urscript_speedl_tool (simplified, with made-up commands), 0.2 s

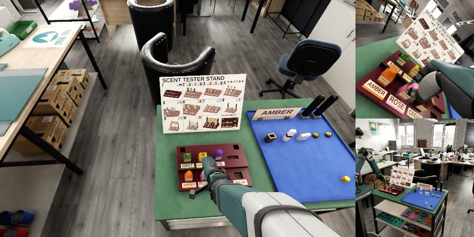R 114 687 242, 1 100 8, -1 -8 100, 11, tips 16 32 123, 18 57 124, 4 60 124. Base. Head 87 53. Camera 776, 0 80 61, 100 0 0

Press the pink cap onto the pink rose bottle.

speedl(in_tool([-0.001, 0.001, -0.002, 0.00, 0.00, 0.00]), a=5)
rq_move(222)
set_thumb([-0.005, -0.081, 0.020])
set_index([-0.004, 0.056, 0.016])
set_middle([-0.005, 0.031, 0.006])
set_base([0.000, 0.000, 0.00])
set_head([0.00, 0.00])
